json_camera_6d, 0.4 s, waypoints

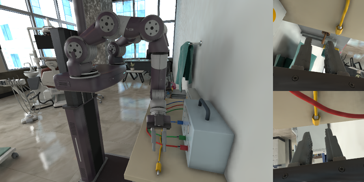R 86 219 470, -5 90 -43, 99 0 -11, 28. L 250 12 960, 47 45 76, -86 6 50, 28. Base. Camera 428, -3 -95 -33
{"right": {"position": [0.086, 0.219, 0.470], "rotation": [0.096, 0.429, 0.898, 0.994, 0.004, -0.108], "gripper": 0.028}, "left": {"position": [0.250, 0.012, 0.960], "rotation": [-0.179, 0.889, -0.422, -0.865, 0.062, 0.499], "gripper": 0.028}, "base": [0.000, 0.000, 0.000]}

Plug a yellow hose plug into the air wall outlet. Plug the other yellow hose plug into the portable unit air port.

{"right": {"position": [0.086, 0.223, 0.466], "rotation": [0.117, 0.430, 0.895, 0.991, 0.015, -0.136], "gripper": 0.028}, "left": {"position": [0.233, 0.030, 1.015], "rotation": [-0.222, 0.898, -0.379, -0.937, -0.089, 0.339], "gripper": 0.028}, "base": [0.000, 0.000, 0.000]}
